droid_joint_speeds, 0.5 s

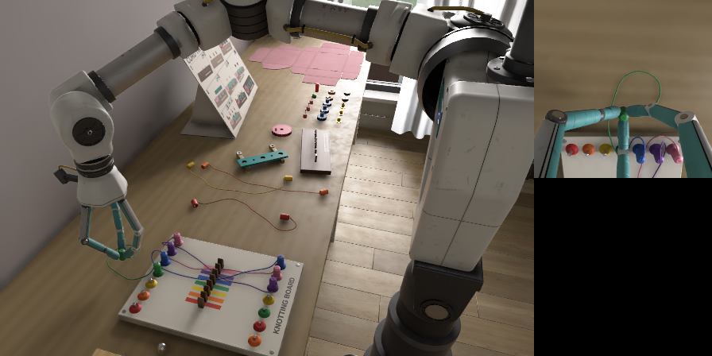R joints 102 5 -120 67 -70 67 -9, 583 82 53, 1 0 -100, -43 -90 0, 8, tips 0 -10 199, 9 6 200, -9 6 200. Torso joints 339. Base. Camera 114 502 645, 28 -76 -59, -93 -36 1

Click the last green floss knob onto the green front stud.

[0.20, 0.13, -0.05, 0.74, -0.13, -0.17, 0.56, 1.00, 0.000, -0.001, 0.000, 0.000, 0.000, 0.000, 0.002, 0.000, 0.000, -0.002, 0.000, 0.000, 0.000]
